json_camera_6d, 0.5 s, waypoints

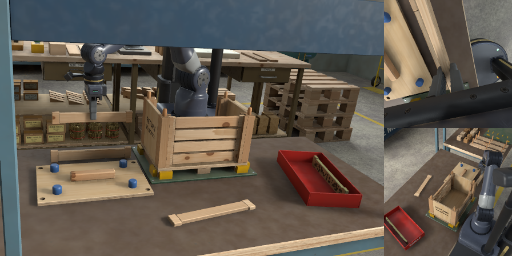R -355 -45 1456, -10 93 34, -35 -36 87, 11. Base. Camera 635, 10 -93 -34
{"arm": {"position": [-0.355, -0.045, 1.456], "rotation": [-0.932, 0.035, -0.361, -0.349, -0.356, 0.867], "gripper": 0.011}, "base": [0.000, 0.000, 0.000]}

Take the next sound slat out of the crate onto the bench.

{"arm": {"position": [-0.374, 0.058, 1.491], "rotation": [-0.932, 0.033, -0.362, -0.350, -0.355, 0.867], "gripper": 0.000}, "base": [0.000, 0.000, 0.000]}
